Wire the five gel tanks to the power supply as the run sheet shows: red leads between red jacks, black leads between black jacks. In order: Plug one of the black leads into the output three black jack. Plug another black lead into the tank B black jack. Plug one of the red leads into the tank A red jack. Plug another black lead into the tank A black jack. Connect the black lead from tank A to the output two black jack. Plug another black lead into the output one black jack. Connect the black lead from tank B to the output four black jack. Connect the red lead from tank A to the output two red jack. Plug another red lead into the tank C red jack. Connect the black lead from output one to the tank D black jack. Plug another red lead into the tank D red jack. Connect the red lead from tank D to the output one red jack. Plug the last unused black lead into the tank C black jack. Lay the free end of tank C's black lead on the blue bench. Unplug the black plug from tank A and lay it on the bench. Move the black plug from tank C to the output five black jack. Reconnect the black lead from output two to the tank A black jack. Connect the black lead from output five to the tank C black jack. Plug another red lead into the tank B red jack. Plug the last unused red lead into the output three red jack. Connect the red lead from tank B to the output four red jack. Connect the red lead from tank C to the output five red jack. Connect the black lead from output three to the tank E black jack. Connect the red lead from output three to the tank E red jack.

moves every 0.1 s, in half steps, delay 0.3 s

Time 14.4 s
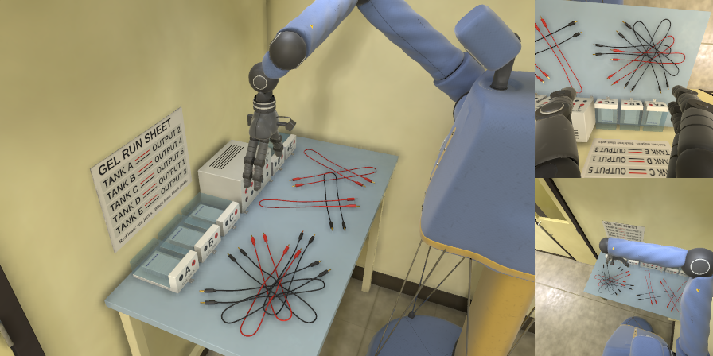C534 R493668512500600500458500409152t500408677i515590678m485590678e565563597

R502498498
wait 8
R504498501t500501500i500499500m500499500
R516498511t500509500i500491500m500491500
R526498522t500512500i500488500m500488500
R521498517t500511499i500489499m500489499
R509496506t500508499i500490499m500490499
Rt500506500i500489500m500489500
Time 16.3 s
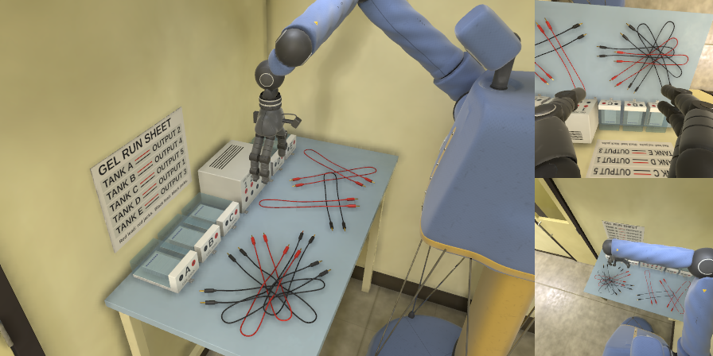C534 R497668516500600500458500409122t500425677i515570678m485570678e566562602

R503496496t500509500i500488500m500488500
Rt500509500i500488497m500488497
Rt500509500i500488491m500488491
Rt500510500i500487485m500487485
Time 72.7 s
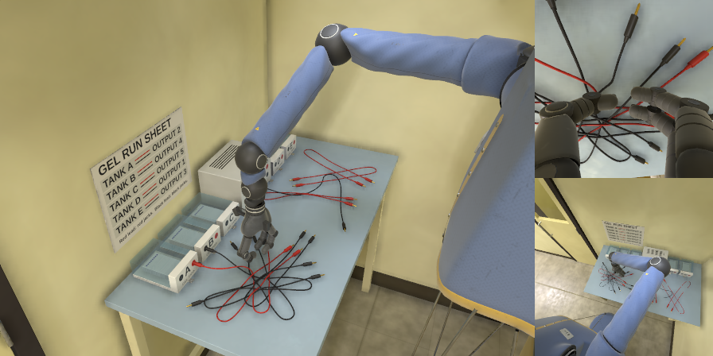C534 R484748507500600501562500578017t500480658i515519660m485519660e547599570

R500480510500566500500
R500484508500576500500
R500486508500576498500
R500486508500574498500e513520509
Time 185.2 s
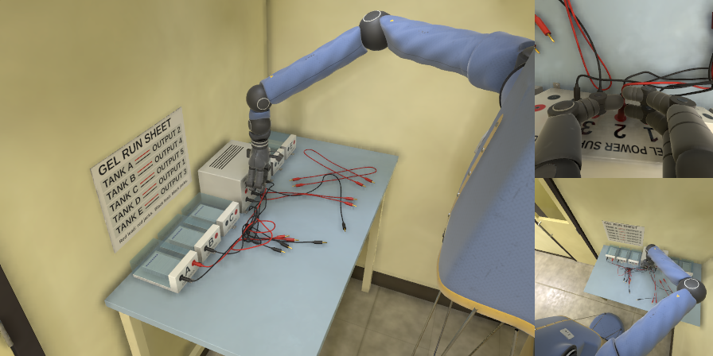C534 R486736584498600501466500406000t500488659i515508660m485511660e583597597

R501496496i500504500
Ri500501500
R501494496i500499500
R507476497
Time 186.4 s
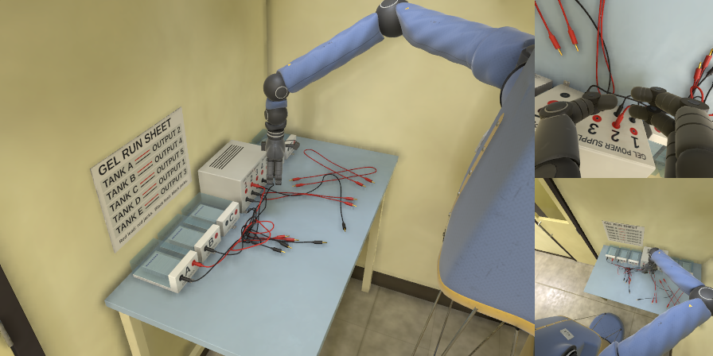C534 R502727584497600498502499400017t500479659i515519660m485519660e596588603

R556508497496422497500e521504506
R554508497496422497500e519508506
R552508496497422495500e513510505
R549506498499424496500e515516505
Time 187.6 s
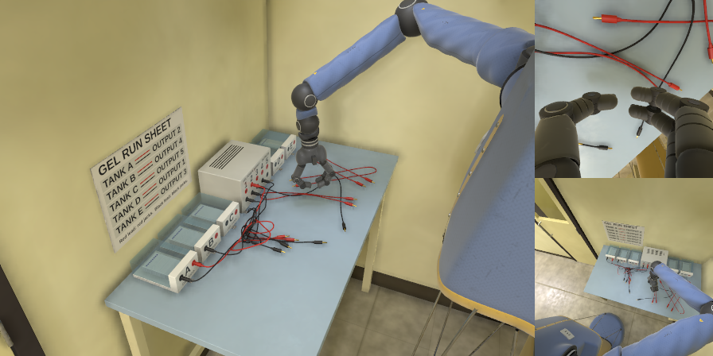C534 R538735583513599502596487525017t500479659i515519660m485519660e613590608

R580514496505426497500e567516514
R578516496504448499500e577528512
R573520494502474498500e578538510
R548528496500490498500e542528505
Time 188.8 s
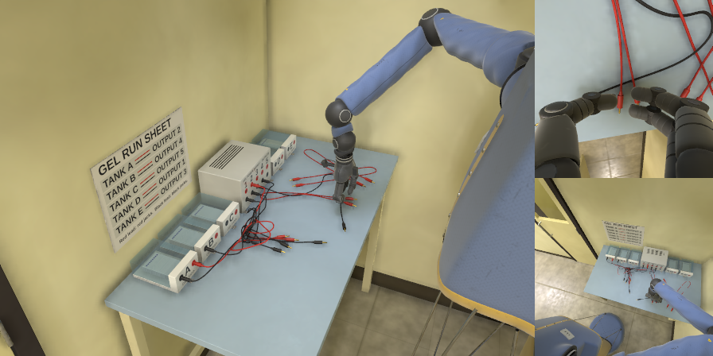C534 R565747583510598515549482585017t500479659i515519660m485519660e635599612

hold
hold
hold
R501496496
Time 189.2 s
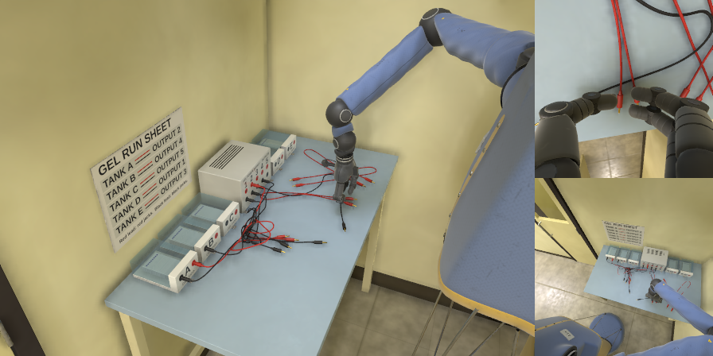C534 R566747583510598515549482585017t500479659i515519660m485519660e635599612

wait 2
R499516496500498502500e496508497
R499534496500496502500e489516496
R500536498
R502528498
R500512498
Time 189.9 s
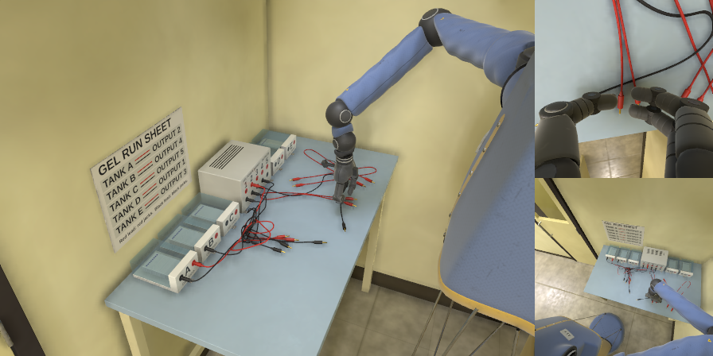C534 R565748583510598515548482586017t500479659i515519660m485519660e635600612

hold
Rt500500501
R500500498
hold
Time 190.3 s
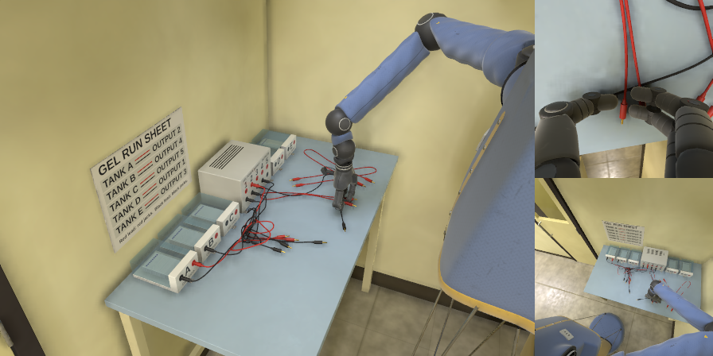C534 R565754583509599515548483586017t500480658i515519660m485519660e633603611

hold
R504498499t500499502
hold
R505500497
R505500497
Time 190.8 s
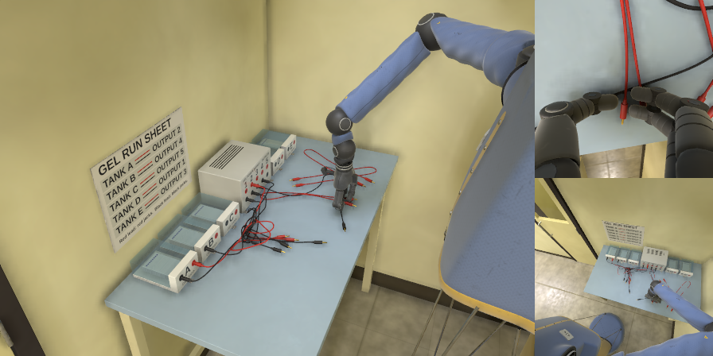C534 R565755583509599514548483586016t500480658i515519660m485519660e633603611

hold
Rt500498502
Rt500503501i500496500m500496500
Rt500504500i500495500m500495500
Rt500504500i500495500
Rt500503500i500495500m500495500
Rt500503500i500495500m500495500
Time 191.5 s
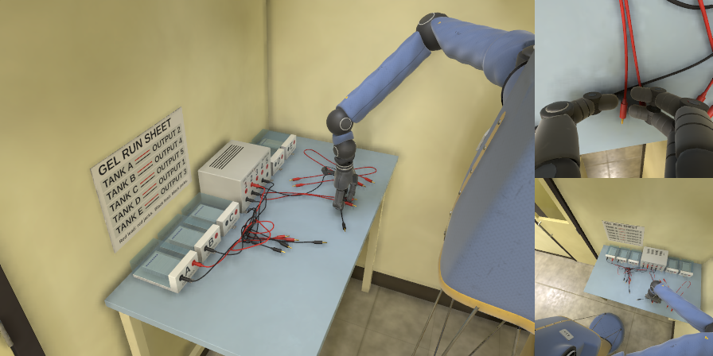C534 R565754583509599514548483586015t500481658i515519660m485518660e634603611

Rt500503500i500495500m500495500
Rt500498500i500495500m500501500
Ri500495500m500500499
Ri500495500
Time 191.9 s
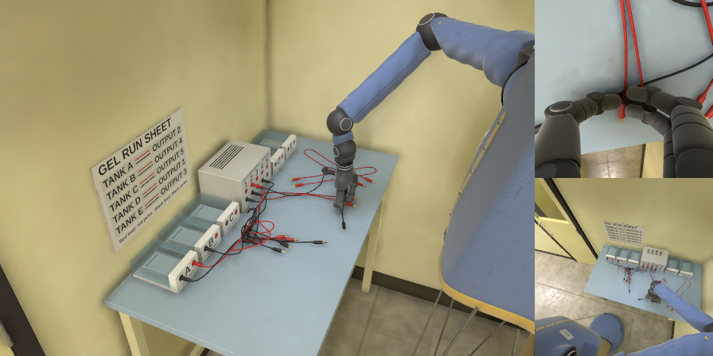C534 R566755583509599515548483586005t500485658i515512660m485512660e634603611

Rt500499501i500495500
R501496496t500501501i500500499m500499500
R501482496t500504500i500499499m500497499
R501468496t500506498i500498498m500495498
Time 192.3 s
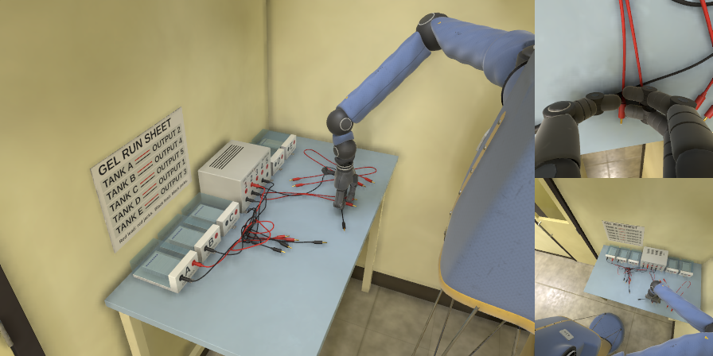C534 R566755583509599515548483586003t500484658i515507660m485512660e634603611

R500458498t500506497i500496498m500495498
R500458498
R501472496t500506497m500494498
hold
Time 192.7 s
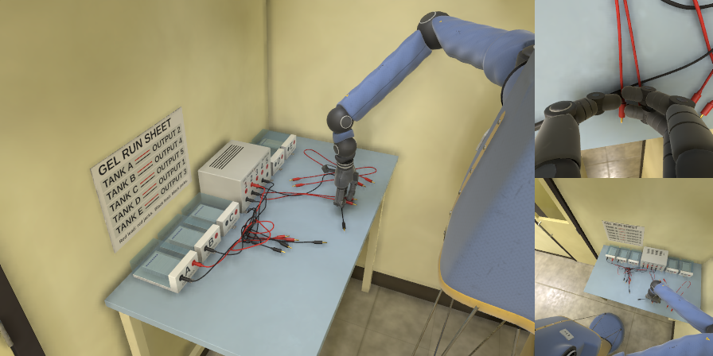C534 R566751583509599515548483586001t500485659i515506660m485512660e635601611

hold
R500498498i500496498m500494497
hold
hold
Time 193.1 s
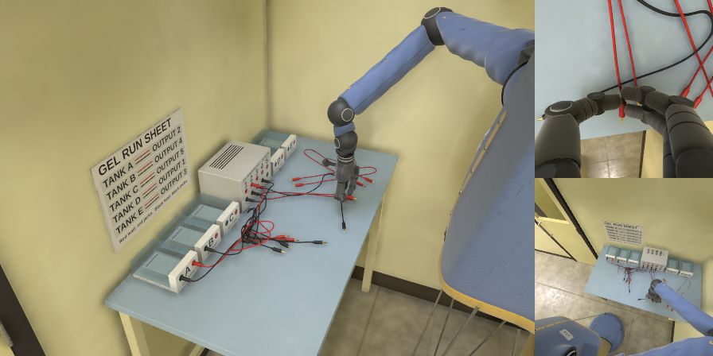C534 R566746583509599515548483586001t500485659i515505659m485512661e637599612

R491474494
R480448490
R463430482500510500500e476466499
R448420477500524500500
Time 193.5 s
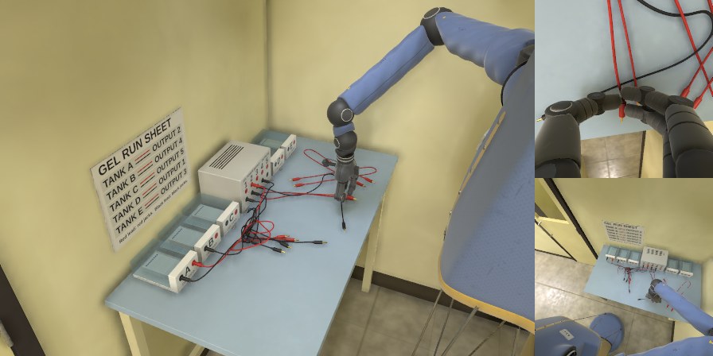C534 R566746583509599515548483586000t500485659i515504659m485512661e636599612

R432424472498544498500
R422436470496564499500
R422450472496572501500
R428460471496574501500
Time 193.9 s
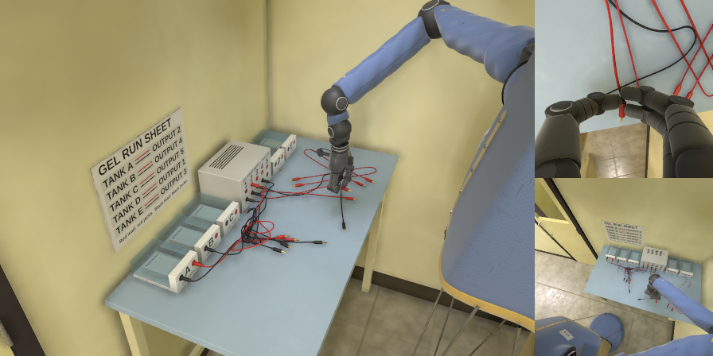C534 R558732580509599514555483582000t500485659i515504659m485512661e631592612

R434466472496572501500
R436468475497572504500
R440470475497574504500
R442474476497574504500
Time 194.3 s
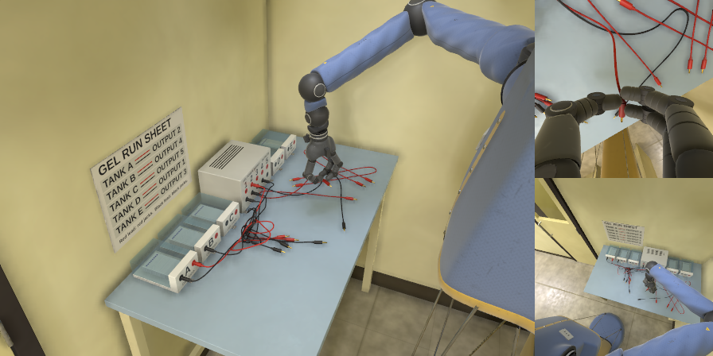C534 R541721574513599505589486543000t500485659i515504659m485512661e619590609

R440478475499572504500e465470491
R440482475499572506500e471470492
R440484473501572506500e482504496
R442490472501574506500e484520497
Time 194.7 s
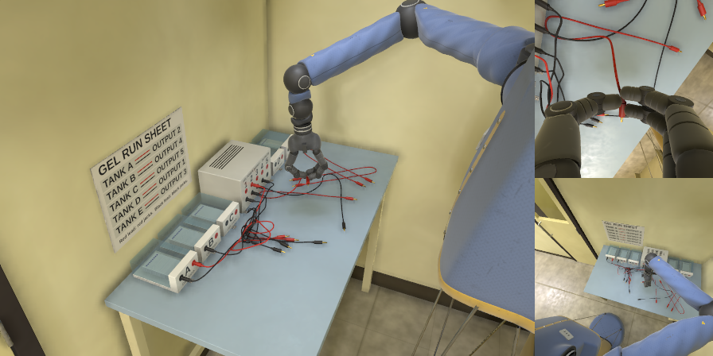C534 R527715568511599495599488489000t500485659i515504659m485512661e612592608

R440492473501574506500e478520496
R440494475501574504500
R436496473503572505500
R435502470503572505500
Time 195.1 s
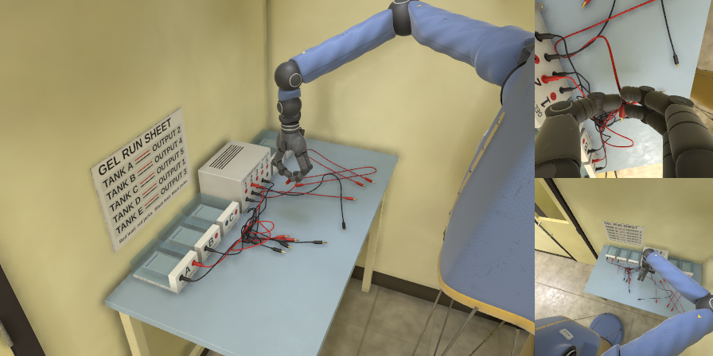C534 R513712563503600491578492438000t500485659i515504659m485512661e606589606

R433508470503572505500
R435520470505572503500e442530474
R441544471505572503500e442538472
R448568475505570503500
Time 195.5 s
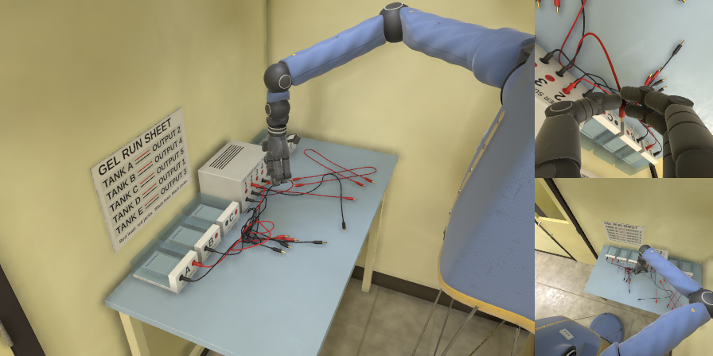C534 R498712558496600493532495405000t500485659i515504659m485512661e597594603

R465588481504558503500
R476590489504540503500
R485584495504520503500
R486568499e481540482
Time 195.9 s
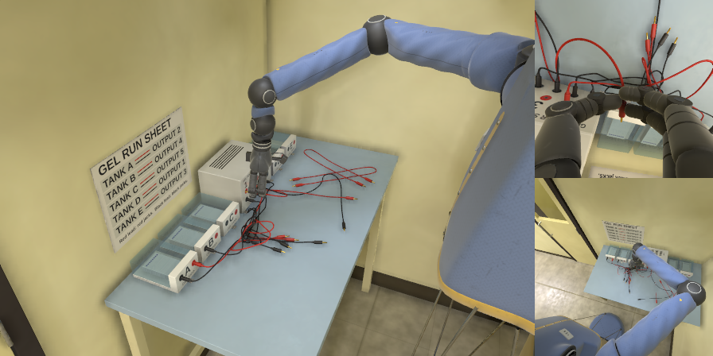C534 R485723552493600500477498403000t500486659i515502658m485512661e584603596

R485548501
R485530503
R491514502
hold
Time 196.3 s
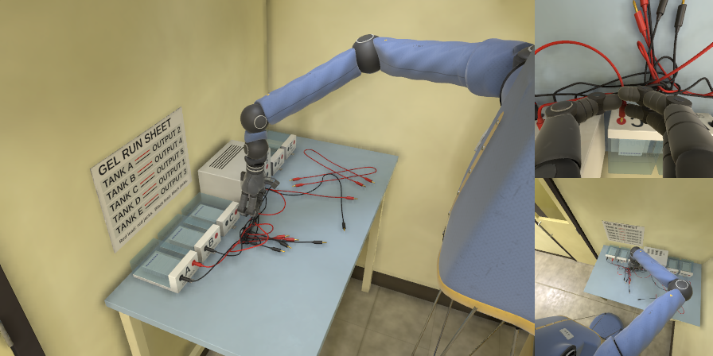C534 R480741551492600503459499409000t500486659i515501657m485512661e578614591

hold
hold
hold
hold
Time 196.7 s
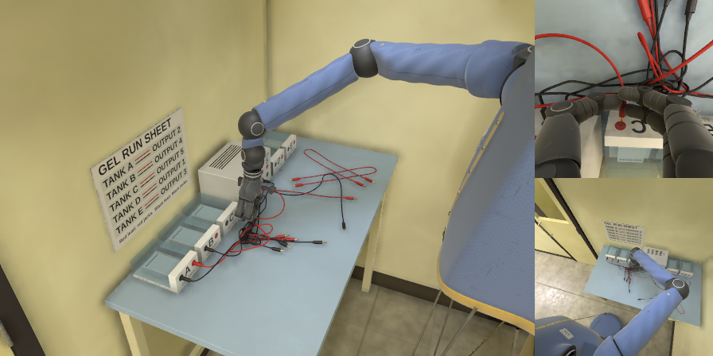C534 R477745552492600503459499409000t500486659i515501657m485512661e576617590

hold
R498496500500500498500
R495494503501498496500
R493494503
R491498502
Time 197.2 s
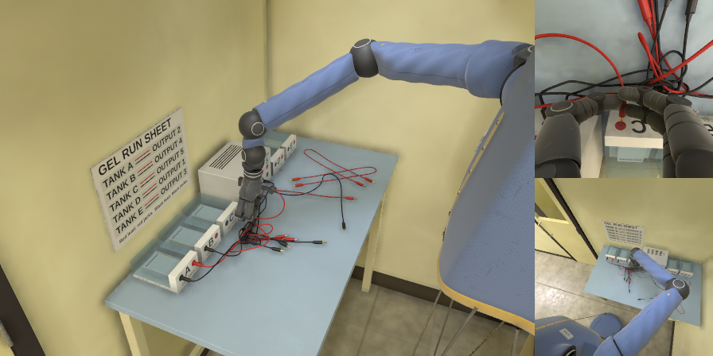C534 R477745552492600503459499409000t500486659i515501657m485512661e576617590

R489498502
R489498502
R491496502
R491496502
